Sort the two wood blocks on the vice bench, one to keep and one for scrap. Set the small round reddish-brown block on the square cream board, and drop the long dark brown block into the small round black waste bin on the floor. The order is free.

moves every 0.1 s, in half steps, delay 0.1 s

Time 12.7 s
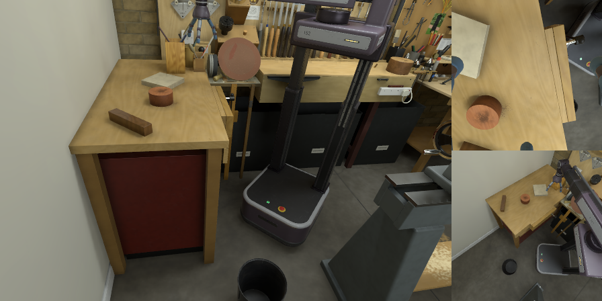C535 R473572615500600500581500442142t500418647i571541647m429541647e497511608

hold
R493500492501498504500
R481500477503492509500
R466498457509486518500
R453496438511480524500
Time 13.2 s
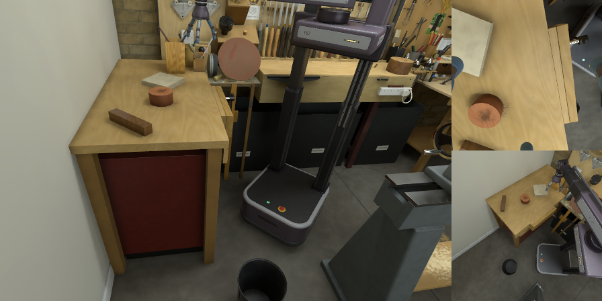C535 R469572611493600503584507446142t500418647i571541647m429541647e497511605

R442492425513476530500
R435488419511474532500
R432486414511474532500
R428484411511474530500
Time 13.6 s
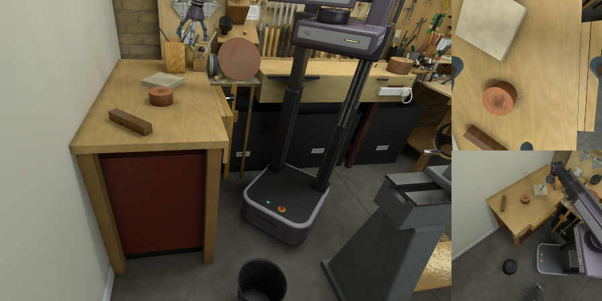C535 R457570596474596507588526461142t500418647i571541647m429541647e498511591

R425484408509474526500
R423484408508474523500
R423486408506474517500
R423488408505476513500
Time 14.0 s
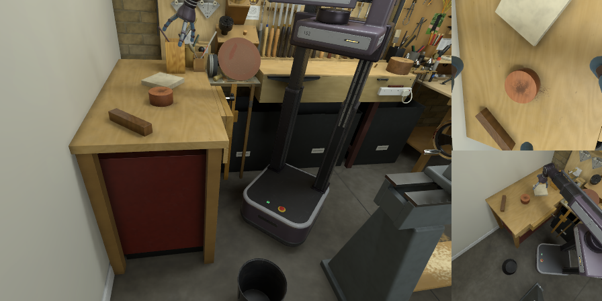C535 R445568582462592507589539475142t500418647i571541647m429541647e493511577

R421490409505476509500
R421494409505476507500
R428496417503478503500
R441498430503482501500
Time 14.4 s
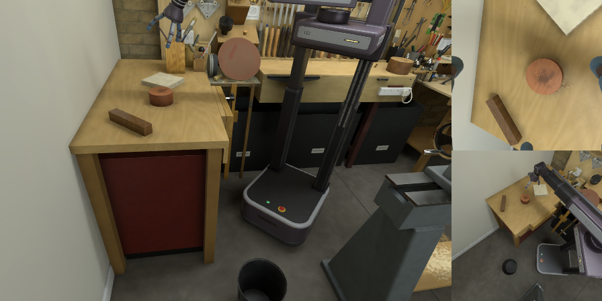C535 R431566566457590504590543489142t500418647i571541647m429541647e482511565

R461500454503488501500
R481500477
hold
hold
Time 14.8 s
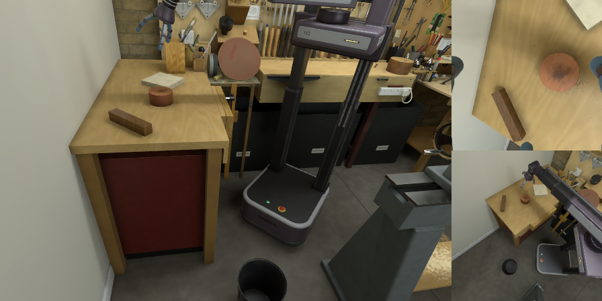C535 R426566560457590503590543494142t500418647i571541647m429541647e477511560

hold
R500502500
R500510500e500510500
R500522500e500522500
R500538500e500538500
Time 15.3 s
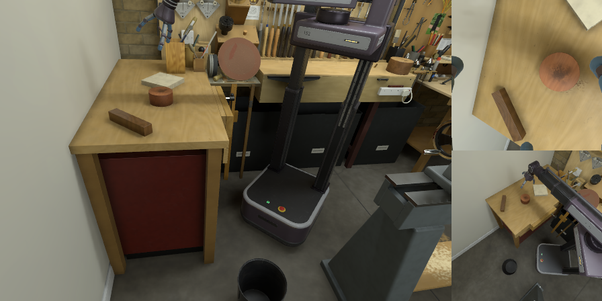C535 R426567560457590503590544494142t500418647i571541647m429541647e478512561

R500550500e498548501
R500562500e494554502
R500568500e492556501
R500568500e492556501
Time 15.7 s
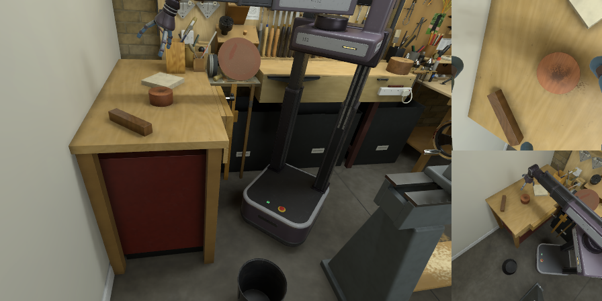C535 R426576560457590503590543494142t500418647i571541647m429541647e477521561

R500566500e494554500
R500564500e498554501
R500564500e498554501
R500566500e498554501
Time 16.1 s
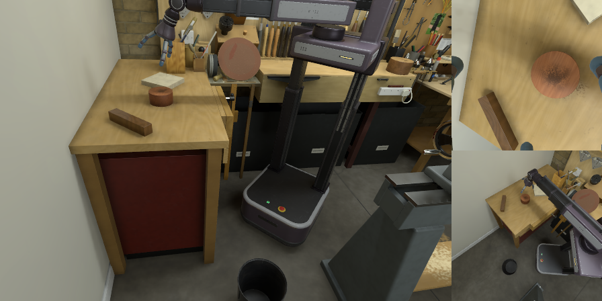C535 R426586560458591503591542494142t500418647i571541647m429541647e477531561

R500566500e498554501
R500564500e498554501
R500564500e498554501
R500566500e498554501
